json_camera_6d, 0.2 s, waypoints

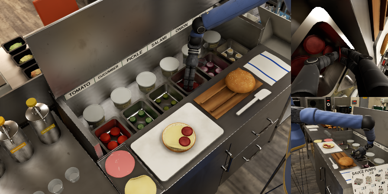R 248 -65 1732, -11 98 16, -23 13 -97, 2, tips 0 -14 176, 15 11 178, -15 10 178. Base. Camera 1369, -7 -64 -77
{"arm": {"position": [0.248, -0.065, 1.732], "rotation": [0.967, 0.143, -0.210, -0.228, 0.129, -0.965], "gripper": 0.002, "thumb": [0.000, -0.014, 0.176], "index": [0.015, 0.011, 0.178], "middle": [-0.015, 0.010, 0.178]}, "base": [0.000, 0.000, 0.000]}

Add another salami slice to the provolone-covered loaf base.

{"arm": {"position": [0.248, -0.071, 1.727], "rotation": [0.968, 0.142, -0.209, -0.227, 0.126, -0.966], "gripper": 0.000, "thumb": [0.000, -0.013, 0.176], "index": [0.015, 0.011, 0.178], "middle": [-0.015, 0.010, 0.178]}, "base": [0.000, 0.000, -0.001]}
